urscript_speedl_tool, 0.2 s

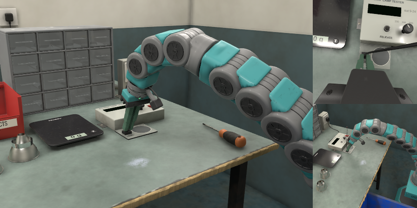R -85 363 932, -25 91 34, 81 0 59, 7. Camera 1154, 0 30 95, 100 0 0

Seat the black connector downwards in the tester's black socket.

speedl(in_tool([-0.002, -0.003, 0.005, 0.00, 0.00, 0.00]), a=5)
rq_move(255)
